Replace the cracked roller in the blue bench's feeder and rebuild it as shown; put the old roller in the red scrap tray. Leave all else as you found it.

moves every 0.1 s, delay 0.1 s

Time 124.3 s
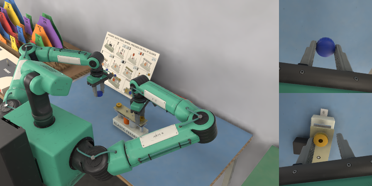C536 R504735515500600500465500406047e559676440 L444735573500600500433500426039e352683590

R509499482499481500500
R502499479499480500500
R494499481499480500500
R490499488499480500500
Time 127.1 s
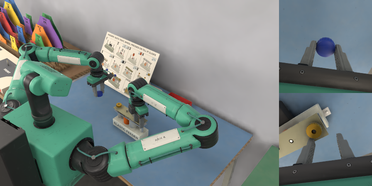C536 R500735512501600499549499413046e560678444 L443735573500600500433500426039e352683590

R513499510
hold
hold
hold
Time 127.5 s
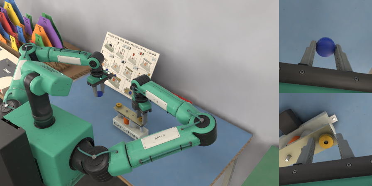C536 R504735518500600499549499413046e560679445 L444735573500600500433500426039e352683590

R499499499500500500460
R500499499500500500460
R500499499500500500460
hold
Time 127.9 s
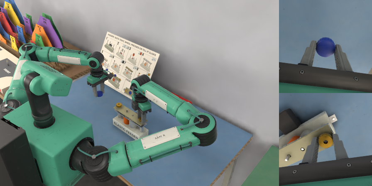C536 R504735518501600499549499413029e560679445 L444735573500600500433500426039e352683590

R499499500501506500500
R499499500501522500500e499495499
R499499500501537500500
R499499500501544500500
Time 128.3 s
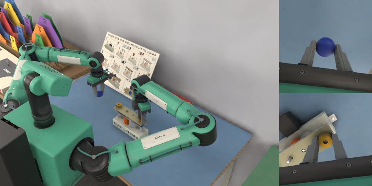C536 R504735518501600499537499407029e559679445 L444735573500600500433500426039e352683590

R499499500501545500500e498493499
R499499500502545500500
R499499500502545500500
R499499499502545500500e498492498
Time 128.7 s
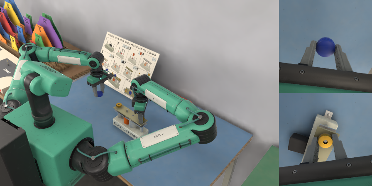C536 R504735518500600499473499404029e558676445 L444735573500600500433500426039e352683590

R499499499502544499500
R499499499501545499500
R499499499501545499500e497492500
R499499499501545499500
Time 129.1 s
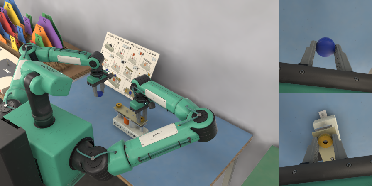C536 R504735518500600499420499441029e558672444 L444735573500600500433500426039e352683590

R499499499501545499500
R499499499501545499500e496490500
R499499499501542499500
R499499499500498500500
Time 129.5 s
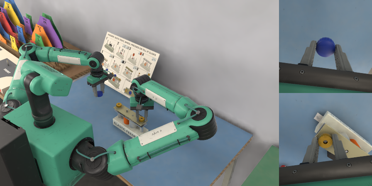C536 R504735518500600499400500509029e556668443 L444735573500600500433500426039e352683590

hold
hold
hold
hold
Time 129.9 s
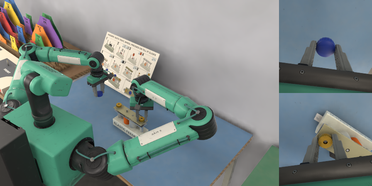C536 R504735518500600500400500500028e556669443 L444735573500600500433500426039e352683590

R499498499500499500518 L501492497
L505484494
L515479485
R499498499 L525480476
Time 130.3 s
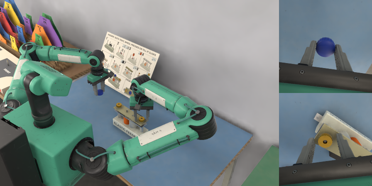C536 R504735518500600500400500500046e556669443 L447730570500600500433500426039e356680589

R500491499 L532485468e540486495
R501481499 L535491465e544488493
R503467495 L536496464e546491491
R506460488500500500540 L537498464e547495490
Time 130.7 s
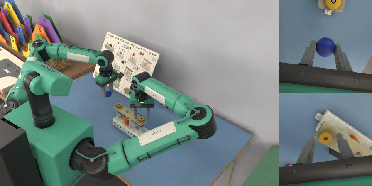C536 R504730518500600499400500499046e556668443 L459726558499600500433500426039e369675588

R514468477500501500540 L537499464e546496488
R523482466500500500540 L536500464e545497486
R529493459500500500538 L535501466e543498484
R531497456 L532502469e539500484
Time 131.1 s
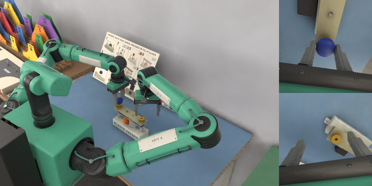C536 R514719505500600500400500500110e558669424 L478726542499600500433500426039e393672581

R530501456 L522507478e528503488
R527504459 L512510487e516505494
R519506470 L503507495
R511508481
